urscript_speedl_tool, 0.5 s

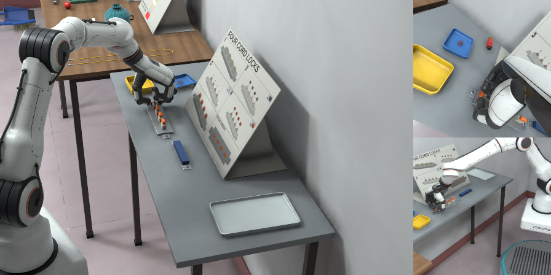R -157 1064 1824, -8 100 -3, 96 9 28, 8, tips 24 46 154, 25 88 157, 8 62 105, -14 57 94, -30 56 84. Base. Camera 1077, 1 55 84, 100 -1 0

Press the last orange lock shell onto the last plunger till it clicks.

speedl(in_tool([0.001, 0.000, -0.001, 0.00, 0.00, 0.00]), a=5)
rq_move(255)
set_thumb([0.000, 0.009, 0.002])
set_index([0.002, -0.012, 0.001])
set_middle([0.000, 0.000, 0.000])
set_ring([0.000, 0.000, 0.000])
set_little([0.000, -0.001, 0.003])
set_base([0.000, 0.000, 0.000])
